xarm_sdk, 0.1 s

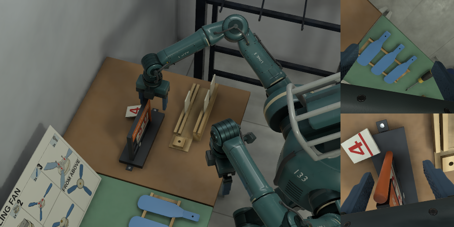R 474 -439 947, 1 0 -100, -86 51 -1, 75. L 352 14 1149, 0 0 -100, 0 100 0, 110. Base. Camera 648 827 2571, -11 -59 -80, -98 20 -1
right.set_servo_cartesian([473.8, -439.1, 947.3, -179.5, 0.5, -120.5])
right.set_gripper_position(576)
left.set_servo_cartesian([352.2, 13.6, 1149.1, -180.0, 0.0, -180.0])
left.set_gripper_position(850)
base.move(0.0, 0.0, 0.0)

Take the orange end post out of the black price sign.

right.set_servo_cartesian([488.3, -448.3, 950.2, -180.1, 0.1, -120.0])
right.set_gripper_position(267)
left.set_servo_cartesian([352.3, 13.5, 1149.1, -180.0, 0.0, -180.0])
base.move(-0.1, 0.0, 0.0)
